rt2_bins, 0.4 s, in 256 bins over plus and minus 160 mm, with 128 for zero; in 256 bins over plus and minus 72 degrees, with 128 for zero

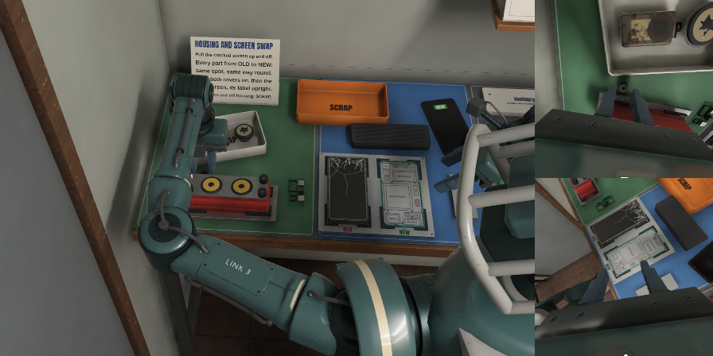R 349 -29 136, 30 51 -81, 86 -51 -1, 57. L 532 407 35, 0 0 -100, -23 -97 0, 27. Base. Camera -308 417 1010, 62 -11 -77, -17 -98 0

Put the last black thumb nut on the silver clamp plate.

0 128 128 128 128 128 128 123 129 128 116 128 128 128 192 128 128 128
